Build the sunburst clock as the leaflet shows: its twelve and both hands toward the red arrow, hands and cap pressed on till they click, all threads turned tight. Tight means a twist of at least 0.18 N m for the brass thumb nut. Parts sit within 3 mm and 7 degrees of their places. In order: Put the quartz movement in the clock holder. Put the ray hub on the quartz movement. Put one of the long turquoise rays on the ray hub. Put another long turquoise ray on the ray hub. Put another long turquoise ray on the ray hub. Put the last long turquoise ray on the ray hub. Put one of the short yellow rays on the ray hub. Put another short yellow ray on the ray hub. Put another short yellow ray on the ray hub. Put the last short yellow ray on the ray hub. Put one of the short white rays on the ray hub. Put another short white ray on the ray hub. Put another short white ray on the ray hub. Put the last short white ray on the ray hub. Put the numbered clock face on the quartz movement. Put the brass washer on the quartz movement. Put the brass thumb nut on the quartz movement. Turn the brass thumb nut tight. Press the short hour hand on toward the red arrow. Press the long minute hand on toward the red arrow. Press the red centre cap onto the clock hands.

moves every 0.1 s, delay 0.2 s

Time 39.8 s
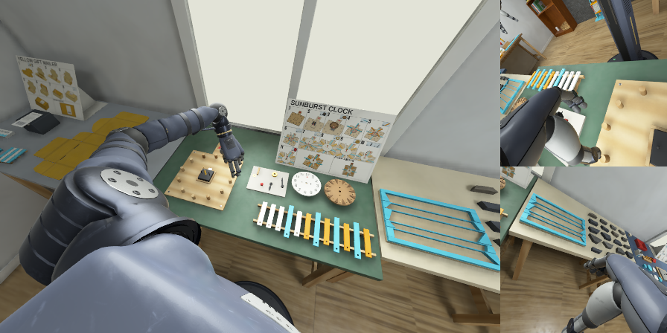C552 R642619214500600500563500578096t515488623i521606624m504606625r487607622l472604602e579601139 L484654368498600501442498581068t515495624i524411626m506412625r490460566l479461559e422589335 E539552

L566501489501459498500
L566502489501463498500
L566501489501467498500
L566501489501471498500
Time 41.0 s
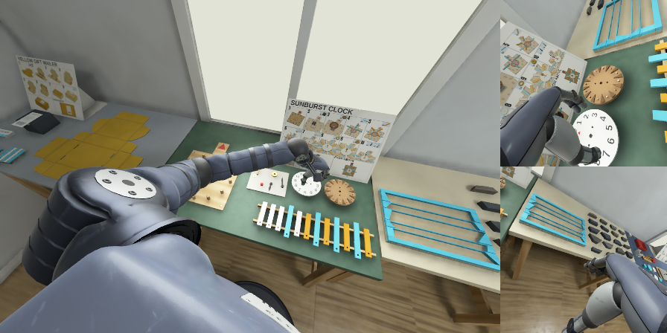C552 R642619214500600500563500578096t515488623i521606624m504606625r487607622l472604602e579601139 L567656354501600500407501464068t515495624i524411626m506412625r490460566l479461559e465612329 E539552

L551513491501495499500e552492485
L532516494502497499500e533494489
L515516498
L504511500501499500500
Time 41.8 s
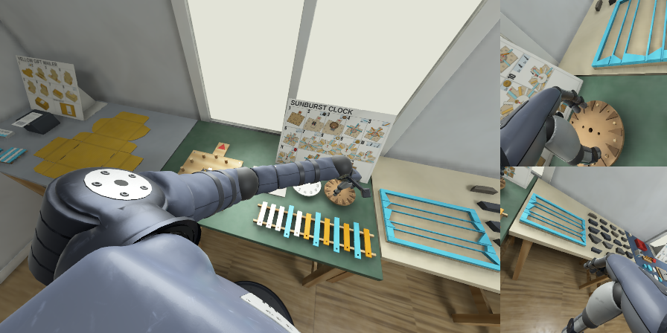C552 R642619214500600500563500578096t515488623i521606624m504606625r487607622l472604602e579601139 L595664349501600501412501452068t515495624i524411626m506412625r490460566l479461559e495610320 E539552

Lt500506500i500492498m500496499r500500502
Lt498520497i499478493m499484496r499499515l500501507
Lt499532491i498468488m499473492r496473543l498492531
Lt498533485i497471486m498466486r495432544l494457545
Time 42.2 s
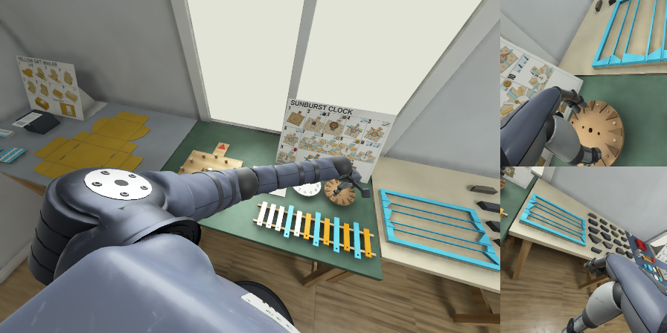C552 R642619214500600500563500578096t515488623i521606624m504606625r487607622l472604602e579601139 L595664349501600501412502452074t515497624i524407625m506410625r490460567l479461560e495610320 E539552

Lt501524484i498479487m498476489r497419525l488421522
Lt498512490m499484491r500435498l492427498
Lt501505494m499493495r502469490l495454479
Lr502487493l501485487
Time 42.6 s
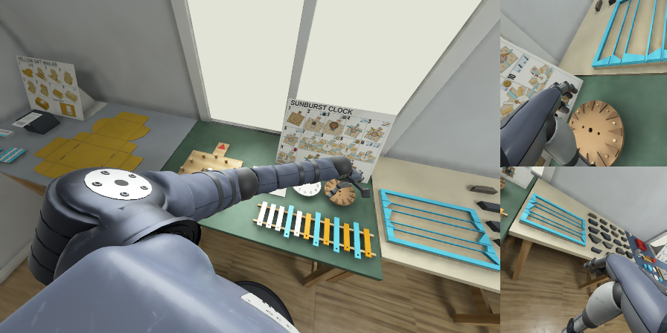C552 R642619214500600500563500578096t515488623i521606624m504606625r487607622l472604602e579601139 L595664349501600501412502452096t514534610i521373609m504375612r486390614l470404604e495611320 E539552

L500502500t502496504i500504504m500505504r501501502l502497498
L500507500m500505505l502501501
L500513501t500496504i500505504m500505504l501501502
L500517501t500498501i500502501m500501500l501501501
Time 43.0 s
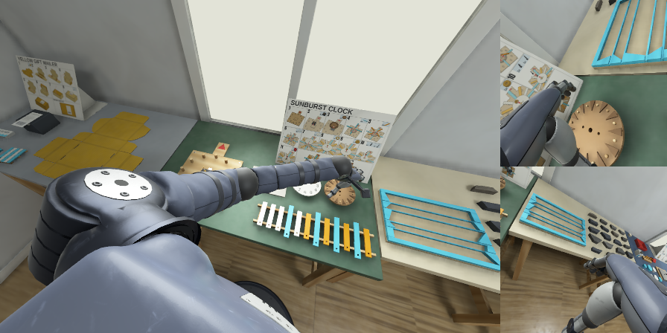C552 R642619214500600500563500578096t515488623i521606624m504606625r487607622l472604602e579601139 L595665349501600501412502452096t515534609i521372609m504372611r488372607l470378587e495611320 E539552

L500517500t500493504i500504502m500502500
L500516500t500499500i500500501m500501500
L499513501t500495503i500503502m500502502
L499507500t500491505i500506503m500504502
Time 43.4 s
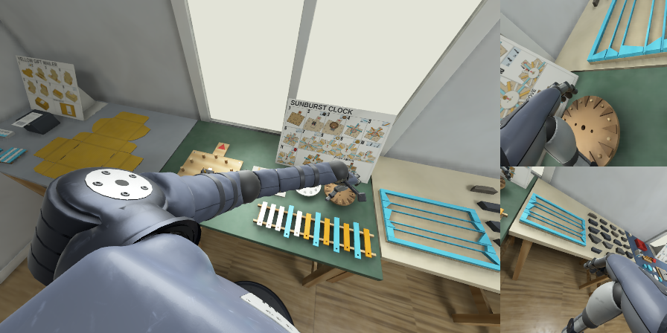C552 R642619214500600500563500578096t515488623i521606624m504606625r487607622l472604602e579601139 L595672350501600501412502452096t515529613i521377612m504376613r488375610l471379589e496611318 E539552

L500502500t500501500i500501501m500499500r500504503l501504504
Lt500503498i500497498r499500500l500500501
Lt500506496i500496498r500499499
Lt500504498
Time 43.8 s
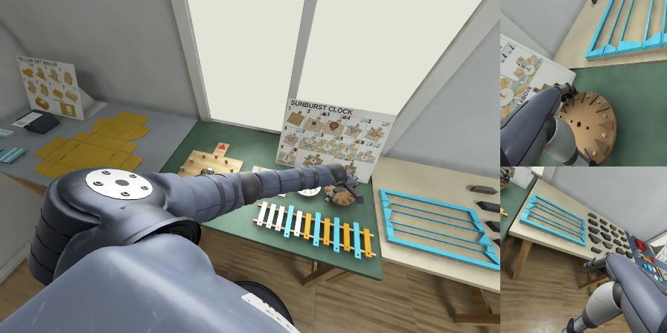C552 R642619214500600500563500578096t515488623i521606624m504606625r487607622l472604602e580601139 L596674350501600501412501452096t515527614i521379614m504377614r488377611l471381590e497611318 E539552

Lt500503499m500500501r500500501l500501501
Lt500501500i500508507m500509507r500510507l501505505
Lt500496502i500503502m500501500r500506504l501503503
Lt501482509i500508504m500505501r500505503l500502502
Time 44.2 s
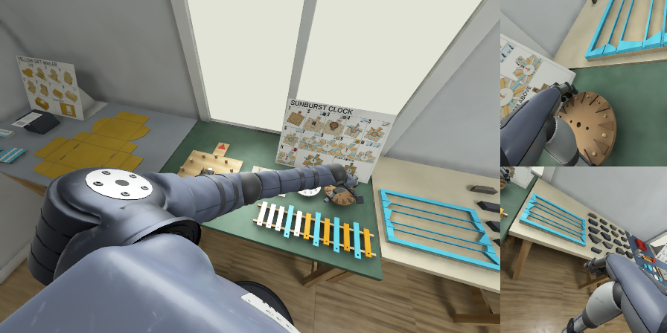C552 R642619214500600500563500578096t515488623i521606624m504606625r487607622l472604602e579601139 L595674350501600501412502452096t515533611i521377612m504376614r488376610l471382591e497611317 E539552

Lt500492505i500507504m500505504r500504503l500505504
Lt500500501i500500501m500503503
Lt500508495i500498499m500503503r500504503
Lt500497501i500505502m500502500r500504503l500503502
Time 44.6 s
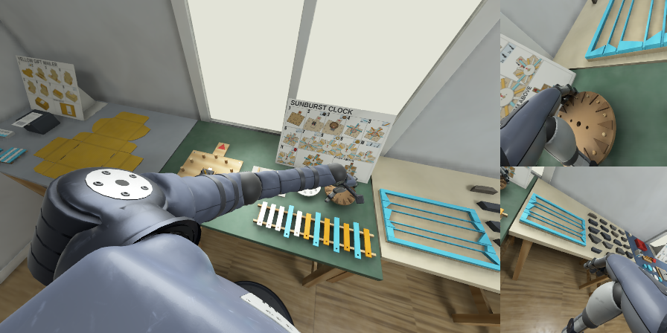C552 R642619214500600500563500578096t515488623i521606624m504606625r487607622l472604602e579601139 L596674350501600501412502452096t515524616i521382617m504382618r488384616l472387596e497611318 E539552

Lt501478508i499515506m500507502r500501501l499500500
Lt502460511i499524507m500512502l500499500
Lt503457508i499525506m500512502r500501500l500501501
Lt502459507i499527507m500514503r500503501l501503502
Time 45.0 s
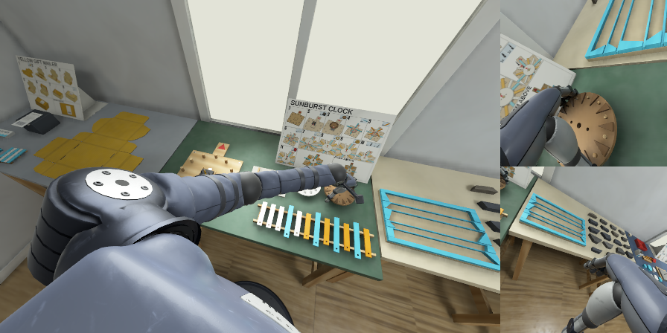C552 R642619214500600500563500578096t515488623i521606624m504606625r487607622l472604602e579601139 L595674350501600501412502452096t515521618i521386619m504386620r488387619l471390598e497612317 E539552

Lt501459506i499527507r500504502l500504503
Lt500460506
Lt499463506i499526507r500507502
Lt499467506i499524507m501512502
L500497500t499470506i499522506m501511502
L500491500t498472506i499520506m501510502r501503501
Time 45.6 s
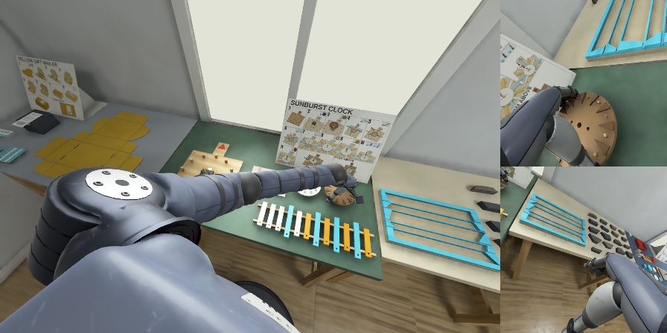C552 R642619214500600500563500578096t515488623i521606624m504606625r487607622l472604602e579601139 L595674350502600501412502452096t516518619i521386619m503387621r487389620l472394601e497612317 E539552

L500490500t498474506i499517506m501509502
L500493500t497477505i499516505m501508501r501502501
Lt497481505i499515505m501508502
Lt497486504i499514505m501507502
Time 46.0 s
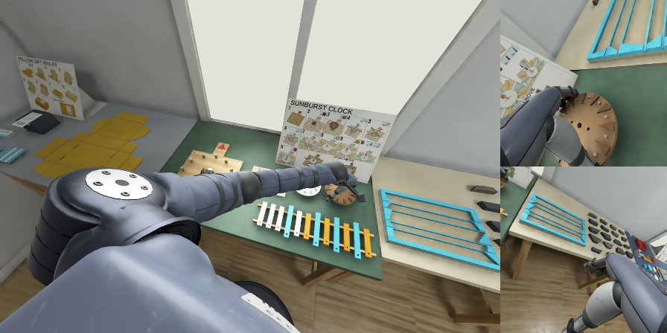C552 R641619214500600500563500578096t515488623i521606624m504606625r487607622l472604602e579601139 L595672350501600501412502452096t516519619i521386619m504387621r487389620l472394601e496611318 E539552

Lt497490503i499512505
L496494501500502500500t497493501i499511504m501506501
L490485502500504500500t498494501i499510504m501505501
L477481504500507500500t498497500i499509503m501503500r500503501
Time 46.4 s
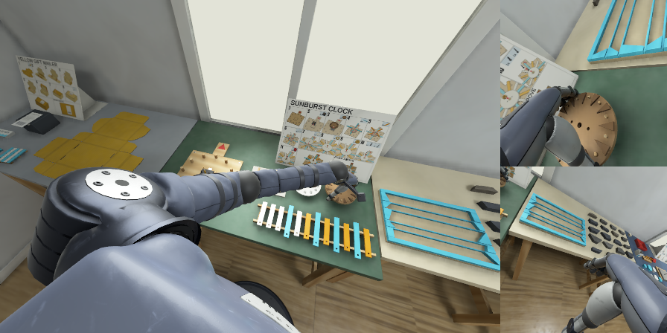C552 R642619214500600500563500578096t515488623i521606624m504606625r487607622l472604602e579601139 L595671350501600501412502452096t515519619i522385619m504386621r488388619l472394601e496611318 E539552

L462483506500511500500t498497501i499510504m500504501
L452487508499514501500t498493502i499513504m500505501
L449489509499516501500t499486504i499514505m500506501r501503501
L449492509499516500500t499485504i499515505
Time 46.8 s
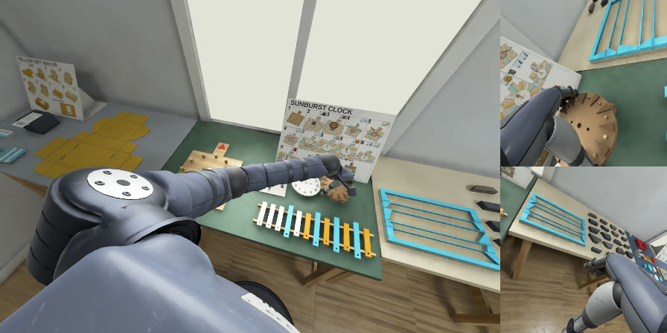C552 R641619214500600500563500578096t515488623i521606624m504606625r487607622l472604602e579601139 L586665351501600501408502462096t514520618i522386619m504387621r488389620l472394601e485612324 E539552

L449493509499516500500t499487504i499514505r501504501e450489517
L449494508499516501500t498489503m501507502
L448495509499516501500t498490503i499513505
L448496509499516501500t498491502i499512504m501506501r500503501
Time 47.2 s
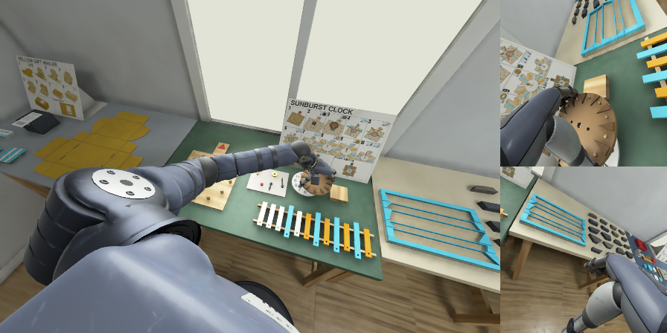C552 R642619214500600500563500578096t515488623i521606624m504606625r487607622l472604602e579601139 L565661355501600501401501484096t515519619i522385619m504387621r488389620l472394601e464610331 E539552

L448496509499516500500t498492502i498511504
L448496509499516500500t498494501m500505501
L448497509499516501500t498495501r501503501
L449497510499516501500i499513505
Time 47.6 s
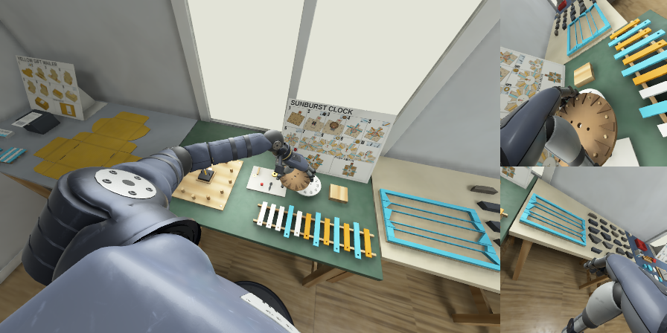C552 R642619214500600500563500578096t515488623i521606624m504606625r487607622l472604602e579601139 L543659358501600500400501507096t515519619i522385619m504387621r487389619l472394601e446604335 E539552

L449498509499516501500t498491503i499514505m501506502r501504501
L448498509499516500500t499489503i499515505m501506501
L448499509499516500500
L448499509499515500500t499490503i499512504r501503501
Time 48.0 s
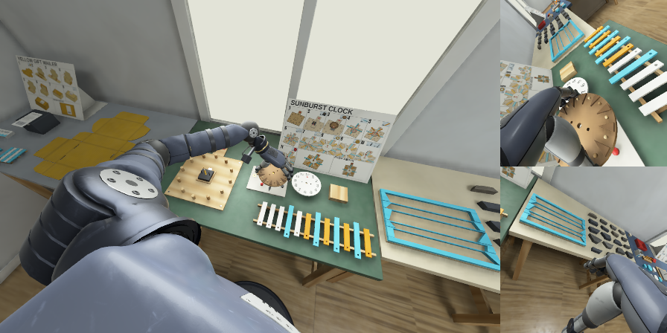C552 R642619214500600500563500578096t515488623i521606624m504606625r487607622l472604602e579601139 L522657362500600499405500530096t515520618i521386619m504387621r488389620l472394601e432598335 E539552

L449499509499515501500t498493502i499511504
L449499509499516501500
L449499510499516501500t498494501i498512504m501505501
L448499509499516501500
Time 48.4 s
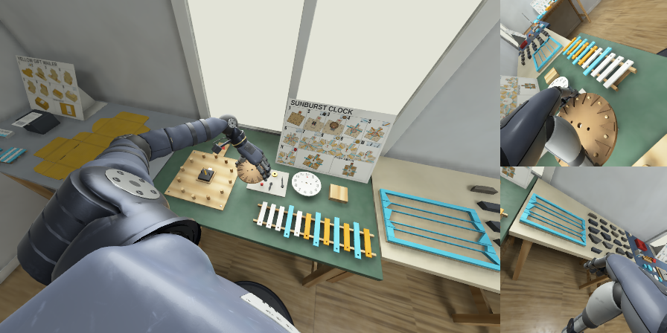C552 R642619214500600500563500578096t515488623i521606624m504606625r487607622l472604602e580601139 L500657366500600499414501551096t515519619i522385619m504387621r488389619l472394601e422592333 E539552

L449499509499516500500
L449500508499515500500t497492502i499514504m500506501
L449501508499515501500t497488504i499516505m500507501r501504501
L451501508499516501500t498486504
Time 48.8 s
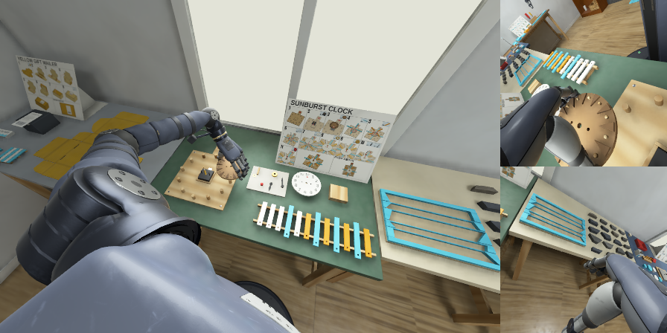C552 R642619214500600500563500578096t515488623i521606624m504606625r487607622l472604602e579601139 L478656370500600498429501570096t515520618i521386619m504387621r488390620l472394601e417587332 E539552

L452501509499515501500t498483505i498517506m501507502e498492502
L462504507499512501500t498484504e501495503
L475507504500508500500t498486504i498517506
L488507501500504500500t498490503i498514505
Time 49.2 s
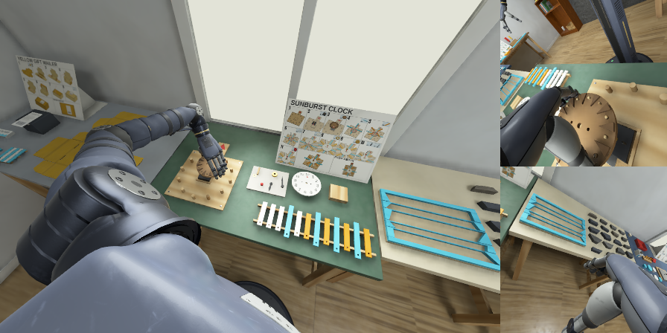C552 R642619214500600500563500578096t515488623i521606624m504606625r487607622l472604602e580601139 L457657373499600496446502584096t515519619i522386619m504387621r488389619l472394601e414584332 E539552

Lt498493502i498512504m501506501
Lt499495501i498511504m501504501r500503501
Lt499497500i499509503m501503500
Lt499498500i499508503
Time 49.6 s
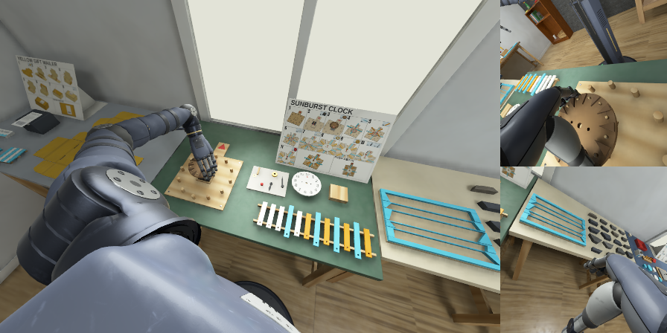C552 R642619214500600500563500578096t515488623i521606624m504606625r487607622l472604602e580601139 L450659374499600496452503588096t515520619i521385619m504387621r488389619l472394601e415584333 E539552

L500503500500500501500t499497501i499510504r501502501
L500509499500499502500t499490503i499513504m500505501r501502501
L501513498499499502500t499485505i499515505m500506502r501503501
L500513499m500506501r501504501
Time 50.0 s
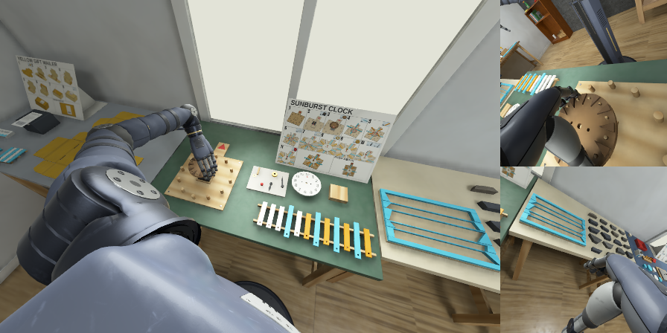C552 R642619214500600500563500578096t515488623i521606624m504606625r487607622l472604602e580601139 L450660374498600496452502588096t515521618i521386620m504387621r487390620l472394601e415584333 E539552

L500511500t499487504r501505502
L500510500t498488503i498513504m501506501
L500509500t498491502i498512504m501505501
L500509500t498493502i498511504
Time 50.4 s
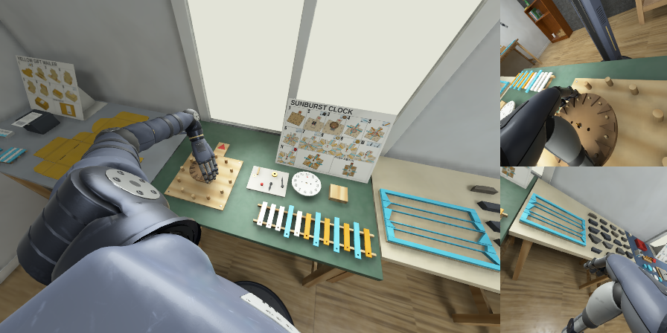C552 R642619214500600500563500578096t515488623i521606624m504606625r487607622l472604602e580601139 L450665373496600495452503587096t516520619i522386619m504387621r488390620l472394601e418587333 E539552

L500509500t497495501i499511504r501506502
L500509500i499513505
L500509500
L501509500t497493502r501505501
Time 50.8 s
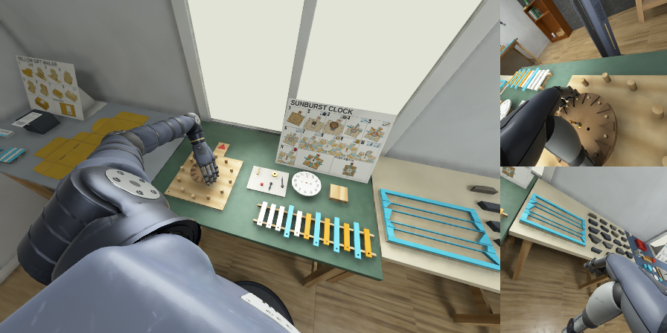C552 R642619214500600500563500578096t515488623i521606624m504606625r487607622l472604602e580601139 L450669374496600495452502587096t516520619i521385619m504387621r488390620l472394601e420590333 E539552

L500506500
hold
hold
Lt497493502i499511504m501504501r501503501
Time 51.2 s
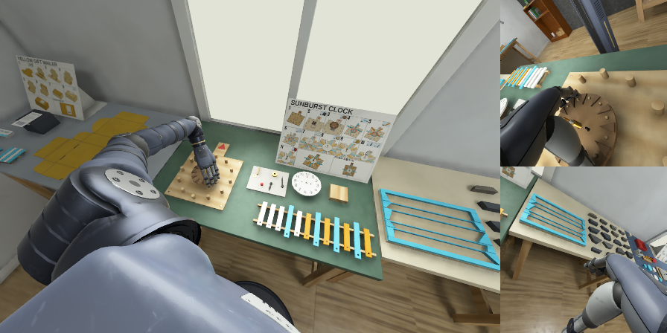C552 R642619214500600500563500578096t515488623i521606624m504606625r487607622l472604602e580601139 L450673373496600495452503587096t515520618i522386620m504387621r488390620l472394601e422592333 E539552

L500500500t497497501i499505502m500502500r500502501
Lt500501500i500499500m500499500r500499500
Lt499502499i500498499m500498499r500499499l500498499
Lt504503498i500498498m500497498r500498498l500497498
Lt502503498i500497498m500496497r500497497l500496497
Lt500507495i500493494m500493494r500488492l501492494
